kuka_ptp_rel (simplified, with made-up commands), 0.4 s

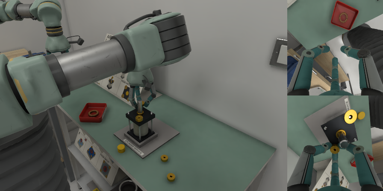R joints 99 18 -110 85 -106 87 96, 542 -73 138, 0 0 -100, -55 83 0, 20, tips 0 -19 146, 16 8 146, -16 9 146. L joints 100 56 -93 122 -119 111 -60, 410 260 219, -1 0 -100, 0 -100 0, 34, tips 0 25 146, 21 -13 147, -22 -13 147. Torso joints 386. Base. Camera 81 -571 566, 60 63 -50, 71 -70 -3

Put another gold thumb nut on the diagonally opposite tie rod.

R: PTP_REL {A1 -0.63, A2 -0.17, A3 0.46, A4 -0.63, A5 -0.36, A6 0.71, A7 7.10}
R: GRIP(5.6)
R: SET_thumb({thumb_x 0.0, thumb_y 0.6, thumb_z -1.0})
L: PTP_REL {A1 -0.03, A2 -0.09, A3 -0.04, A4 -0.24, A5 0.01, A6 -0.02, A7 -0.14}
